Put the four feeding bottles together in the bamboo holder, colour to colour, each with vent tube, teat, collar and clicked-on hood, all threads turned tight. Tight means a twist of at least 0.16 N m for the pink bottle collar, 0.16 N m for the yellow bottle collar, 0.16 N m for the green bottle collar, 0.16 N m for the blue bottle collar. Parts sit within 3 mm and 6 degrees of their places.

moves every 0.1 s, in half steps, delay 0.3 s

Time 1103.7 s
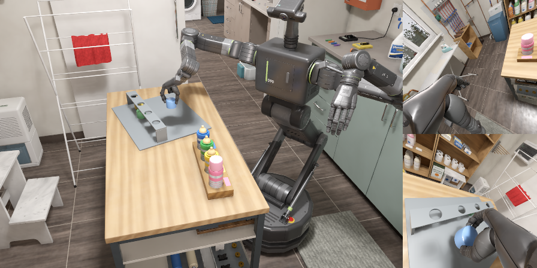C534 R458696618499600500406499534043t515517625i523574626m505576625r490542557l478541552e479639687 L614657501500600500549500587096t515512623i521394624m504394625r487393622l472396602e693649528

R577466390500466500500e507470399
R580466389499466498500e514472399
R579468390499466498500e521472401
R577472392497464499500
R565486410498468501500
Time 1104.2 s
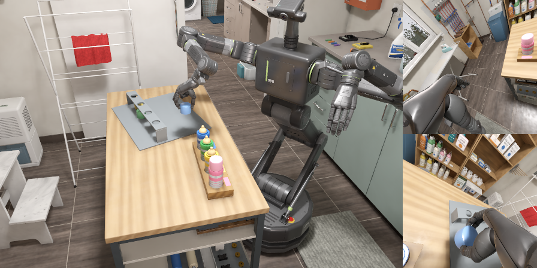C534 R478688590499600501400499505043t515517625i523574626m505576625r490542556l478542551e479630662 L614657501500600500549500587096t515512623i521394624m504394625r487393622l472396602e694649529

R545504438498474501500
R524514466500484500500
R510512486499490498500
R503504497
R500500500497498499500
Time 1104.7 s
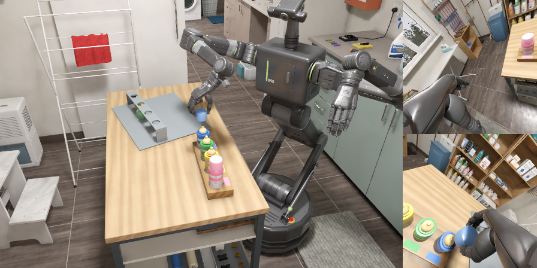C534 R496683566499600501402499478043t515517625i523574626m505576625r490542556l478542551e484626641 L614657500500600500549500587096t515512623i521394624m504394625r487393622l472396602e694649529

hold
hold
hold
hold
hold
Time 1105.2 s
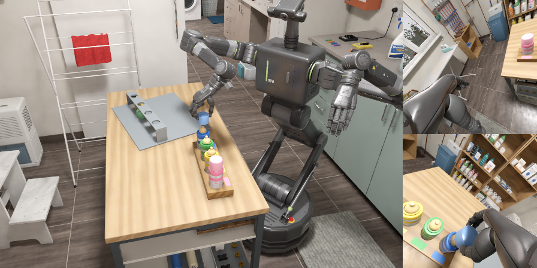C534 R497685563500600500404500473043t515517625i523574626m505576625r490542556l478542551e484627639 L614657500500600500549500587096t515512623i521394624m504394625r487393622l472396602e694649529

hold
R498498507
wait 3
R499516498
R499532496
R497540497
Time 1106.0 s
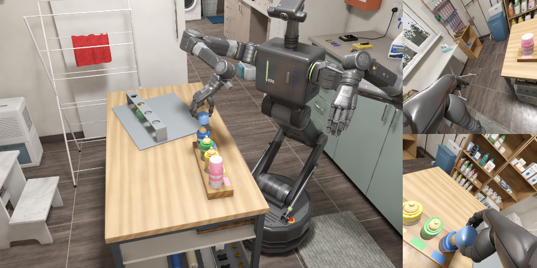C534 R497685564500600500404500473043t515517625i523574626m505576625r490542556l478542551e484627640 L614657500500600500549500587096t515512623i521394624m504394625r487393622l472396602e694649529

R498536501498500501500
R499536503
R499534503
R499530503
R501528502
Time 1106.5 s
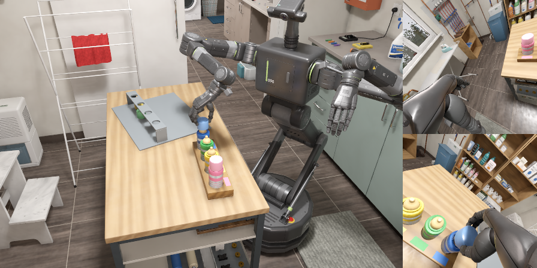C534 R497693563500600499404499474043t515517625i523574626m505576625r490542556l478542551e483630639 L614657500500600500549500587096t515512623i521394624m504394625r487393622l472396602e694649529

R501528502
R500536504
R499534503
hold
hold
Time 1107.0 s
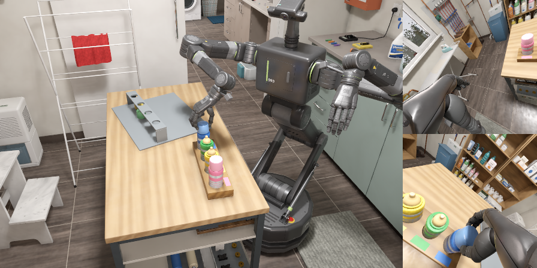C534 R497699563499600498404499474043t515517624i523574625m505576625r490542556l478542551e483634638 L614657501500600500549500587096t515512623i521394624m504394625r487393622l472396602e694649529

hold
R498516505t502528493i499486497m501487496
R498510505t499500500i500499500m500499500
R498504505t500499500i500501500m500501500
R500498504t500499500i500502500m499502501
R499492503t500500499i500502500m500502500
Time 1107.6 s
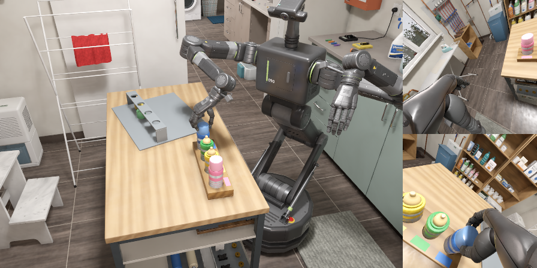C534 R497699563498600498404498474043t515516624i523574625m505576624r490542556l478542551e483634637 L614657501500600500549500587096t515512623i521394624m504394625r487393622l472396602e694649528

R501488502t500499500i500503500m500502500
R501468502t500493500i500508500m500508500r500500503l501498502
R501444502t500489500i500513500m501513500r500499504l500499503
R497408503t500492500i500510500r500498507l501498506
R495388510t500497500m501505500l500500504e510442526
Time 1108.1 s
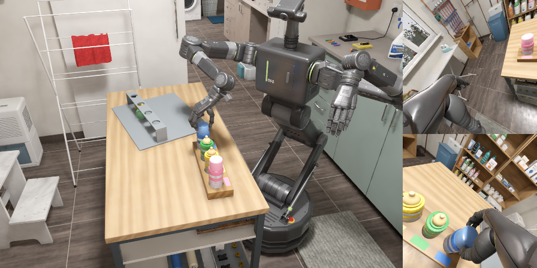C534 R497698563500600499404499474051t515512624i524577625m505579625r490542556l478542551e483634638 L614657500500600500549500587096t515512623i521394624m504394625r487393622l472396602e693649528

R487388533m501499500r500500504l500500502
R476404556r500500502l500500502
R472434562r500500502
R473458553r500500502
R484482532r500500502l500500501
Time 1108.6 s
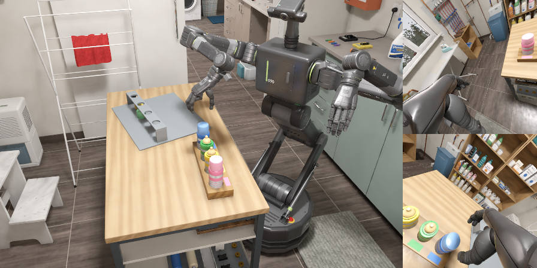C534 R495675567499600499404499474070t515504624i524589625m506590625r490541564l478540557e484623643 L614657500500600500549500587096t515512623i521394624m504394625r487393622l472396602e694649529

R494494513
hold
Rl501499501
hold
B498496496
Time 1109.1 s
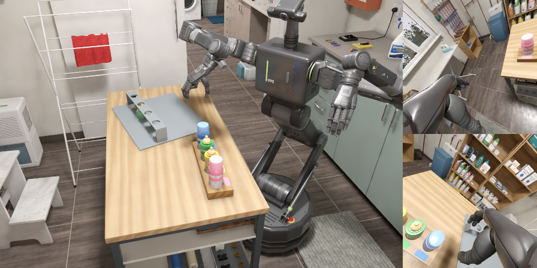C534 R491667575500600499404499473069t515504624i524589625m507589625r490540566l478540559e483621655 L614657501500600500549500587096t515512623i521394624m504394625r487393622l472396602e694649529

B492485484
B484473471
B480466463
R495496517 B481467465
B487477476
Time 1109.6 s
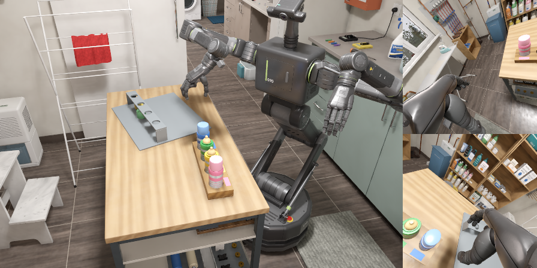C534 R490668578499600500403499475069t515504624i524589625m507589625r490540566l479539560e482621660 L611658501499600501550500586096t515512623i521394624m504394625r487393622l472396602e691649529

hold
hold
hold
hold
hold
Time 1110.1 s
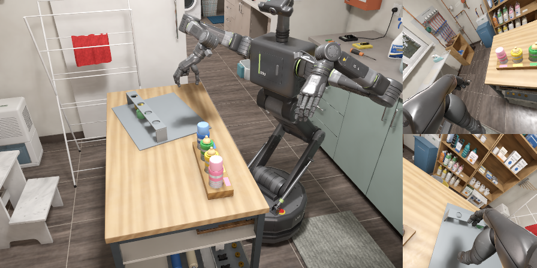C534 R480667609500600498401499485069t515504624i524589625m507589625r490540566l479539560e482620686 L593656521500600499559501581096t515512623i521394624m504394625r487393622l472396602e676649536

hold
hold
hold
hold
hold
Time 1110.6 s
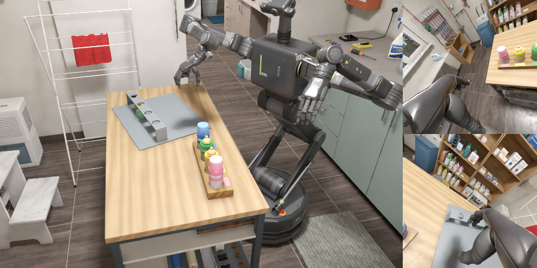C534 R480667606500600499401499485069t515504624i524589625m507589625r490540566l479539560e482621686 L594657518500600500559500581096t515512623i521394624m504394625r487393622l472396602e676649535

hold
R497502503 L497500503
R497514503e490532495 L497512503e497516499
R498532501e481562490 L498530501e497534497
R498552501e478584487 L497548499e497550497
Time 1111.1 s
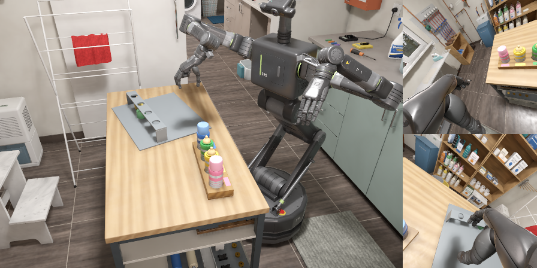C534 R481667605499600499401499485069t515504624i524589625m507589625r490540566l479539560e482620685 L594657517500600500559500581096t515512623i521394624m504394625r487393622l472396602e677649536

R497558499e476588488 L497556499502500499500e500552500
R498562501501500497500e478586487 L498560501e505548502
R499550503e481572490 L499550503e503544501
R499542503500500500500e484562491 L500540504e503540501
R499534503e486558490 L501532504e500536500
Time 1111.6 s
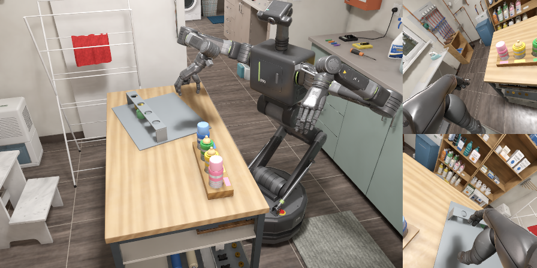C534 R480678605499600499401499485069t515504624i524589625m507589625r490540566l479539560e478635683 L594668517500600501558499581096t515512623i521394624m504394625r487393622l472396602e677657536

R501530504e486554490 L501528504e501534502
R501518504e488546490 L501520504498500501500e497532499
R502506506498500501500e490534491 L502508506e494526496
R501498504 Le495512498
Le498500501
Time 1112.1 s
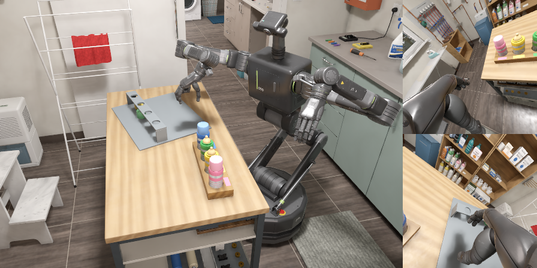C534 R480688605500600500401500485069t515504624i524589625m507589625r490540566l479539560e474651681 L594678517500600501559500581096t515512623i521394624m504394625r487393622l472396602e677667536

hold
L501498502
Rt500499500i500501500m500501500
R490506519499496498500t500494500i500507500m500507500e498500530 L499498503
R477516541496492495500t500488500i500512500m500513500e499508566
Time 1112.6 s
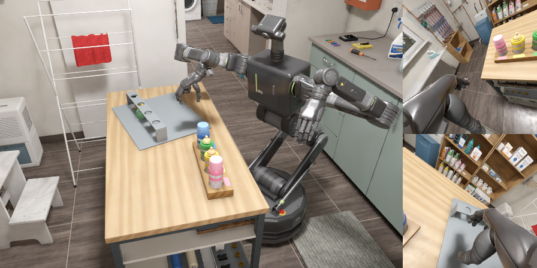C534 R481688605499600499401499485069t515504624i524589625m507589625r490540566l479539560e472655680 L594678517500600500559500581096t515512623i521394624m504394625r487393622l472396602e677670536

R458530571491486488500t500487499m500514500e501534613
R444542596490482485500i500506500e512552653
R435552612489478481500i500504499
R434552614487478481500
R434554614489478481500
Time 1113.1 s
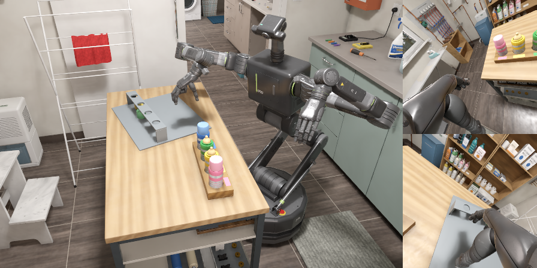C534 R475693614505600496403504478094t515492624i524601625m507602625r490540566l479539560e472658692 L594678517500600500559500581096t515512623i521394624m504394625r487393622l472396602e677670536

R433554612489478483500i500501500
R432556610490478480500
R433556608490478480500
R445550589492480484500
R465538560494486489500
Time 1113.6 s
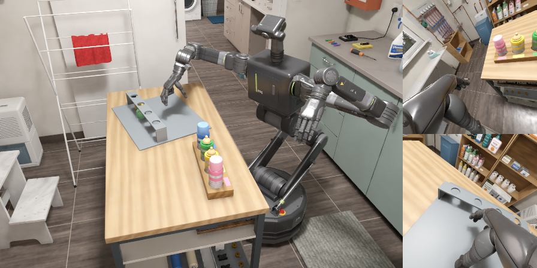C534 R461705639521597489409515461096t515490623i524604625m507604625r490540566l479539560e485671731 L594678517500600500559500581096t515512623i521394624m504394625r487393622l472396602e677670536

R482526532498490494500
R493516515
R498506507499498498500
hold
hold
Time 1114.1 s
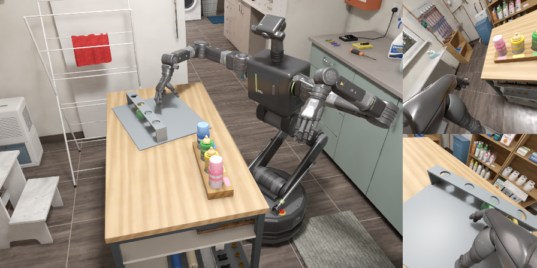C534 R450716658535593488419523447096t515490623i524604625m507604625r490540566l479539560e496674743 L594678518500600500558500581096t515512623i521394624m504394625r487393622l472396602e677670536

hold
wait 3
R500500496
hold
hold
hold
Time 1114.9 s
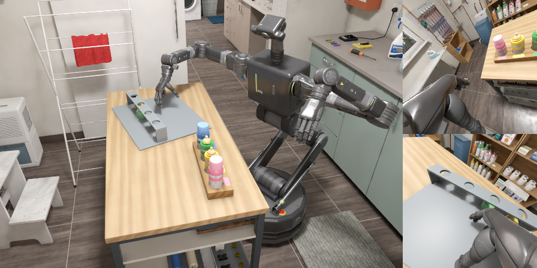C534 R450717659535593488419524446096t515490623i524604625m507604625r490540566l479539560e496674744 L594678517500600500559500581096t515512623i521394624m504394625r487393622l472396602e677670536

Rt502500500i500501500
Rt522513503i500508497m500505500r500500502
Rt551543494i501523488m499520497r499502524l500500510
Rt558572476i502533479m499531491r495536551l495512534
Rt532588457i502530476m498538481r492588540l485549543
Rt494575457i502516485m498528481r494595510l477578518
Rt479545473m499514489r497566484l485570493
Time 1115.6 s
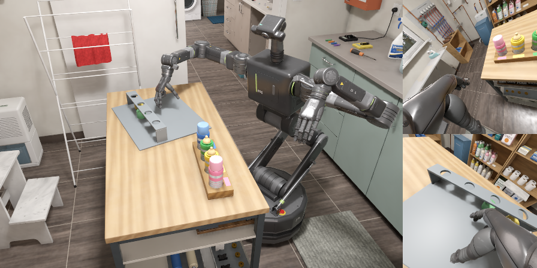C534 R450717659535593488419524446094t539503625i524613621m506611625r490539572l479538562e496674743 L594678517500600500559500581096t515512623i521394624m504394625r487393622l472396602e677670536

Ri501504495m500507493l495535485
Rt490507496r500510491l502509493
R499504498r500506494l501505495
R499526496t497502499m500501499
R494546496
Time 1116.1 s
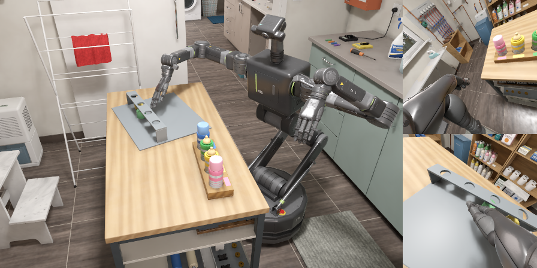C534 R450717659535593488419524446029t561600576i526639603m504651604r483639604l459618590e496674743 L594678517500600500559500581096t515512623i521394624m504394625r487393622l472396602e677670536

R485552495l500502498
R476544494501500502500l500501498
R474532493499500509500
R475524495499500513500
R475518495495500517500l500501499
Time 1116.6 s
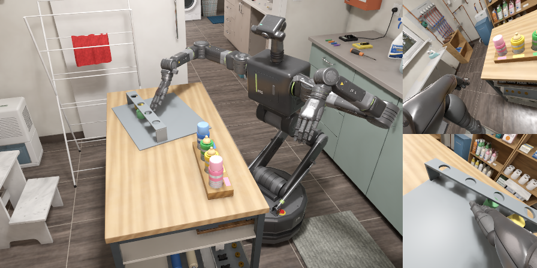C534 R448724658536593488419524446028t556604575i527640602m505654602r483645598l460623585e495674742 L594678517500600500559500581096t515512623i521394624m504394625r487393622l472396602e677670536

R475516495496500518500
R474516493494500519500l499502498
R474516493496500518500l499502498
R472516493495500517500
R474514493495500517500
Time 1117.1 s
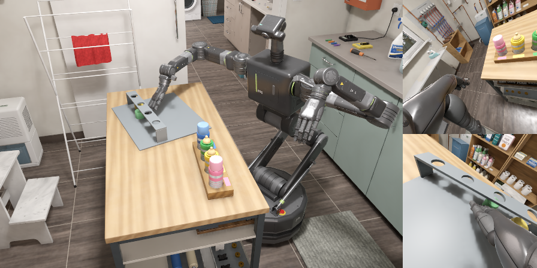C534 R441731656526596486417514445028t556604575i527640602m505654602r483645598l461623586e494675741 L594678517500600500559500581096t515512623i521394624m504394625r487393622l472396602e677670536

R474514493496500518500l500499500
R475514495496500518500l500499501
R473514495495500517500
R472514493495500517500
R472514493495500517500
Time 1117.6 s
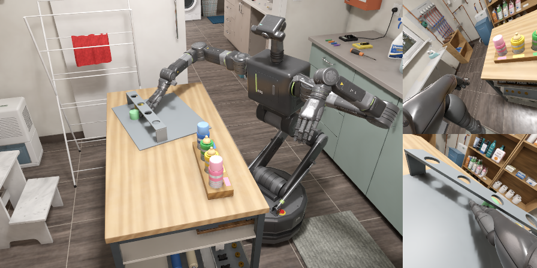C534 R434735654511598483417500445028t556604575i527640602m505654602r483645598l460624584e493676740 L594678517500600500559500581096t515512623i521394624m504394625r487393622l472396602e677670536

R474514493495500517500
R475512495495500517500
R483508495
R503496501501500497500
R527482505505500485500
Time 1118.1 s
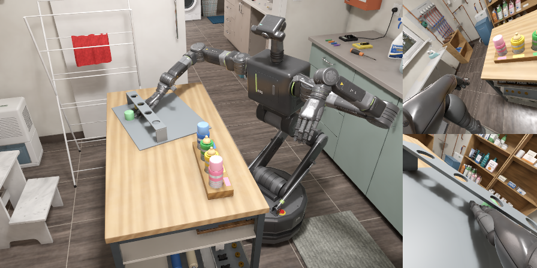C534 R427739653497598479418486445028t556604575i527640602m505654602r483645598l460623585e492677739 L594678517500600500559500581096t515512623i521394624m504394625r487393622l472396602e677670536

R547472510505502475500
R556468513507502467500
R559466514508500463500
R556464513509498462500
R554466512510498464500
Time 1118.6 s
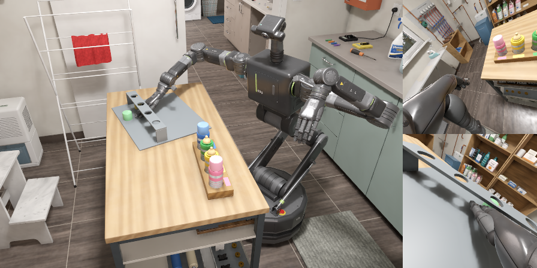C534 R429737653502598480417490445028t556604575i527640602m505654602r483645598l460623585e492677740 L594678517500600500559500581096t515512623i521394624m504394625r487393622l472396602e677670536

R548462510508500469500
R544452509505500479500
R538442509502500489500
R524440506
R510448503
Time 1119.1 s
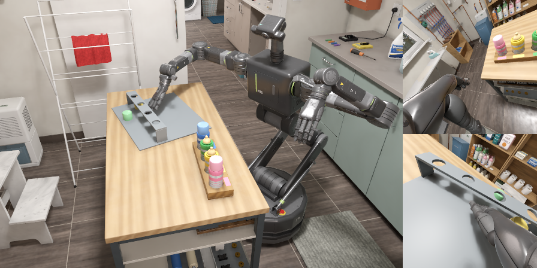C534 R444729657530594487418519446028t556604575i527640602m505654602r483645598l460623585e494675741 L594678517500600500559500581096t515512623i521394624m504394625r487393622l472396602e677670536

R504470499
hold
R499498498
hold
hold
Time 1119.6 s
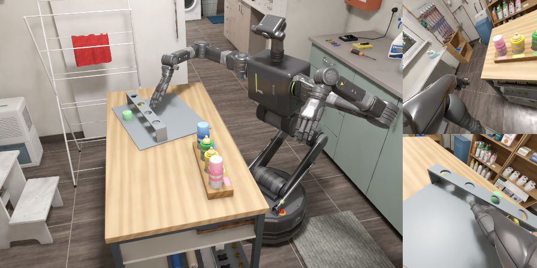C534 R450717658535593488419523446028t556604575i527640602m505654602r483645598l460623585e496674743 L594678517500600500559500581096t515512623i521394624m504394625r487393622l472396602e677670536

R500500500
Rt501500500i500503496
Rt514488507i500497503m500496504r500498502l500499501
Rt522462524i499485513m501484514r501471519l501488510
Rt509432541i498473519m501469520r504420515l508451519
Rt471412543i498473516m502464518r507402477l517422496
Rt441418527i498481510m501469510r506429449l516432466
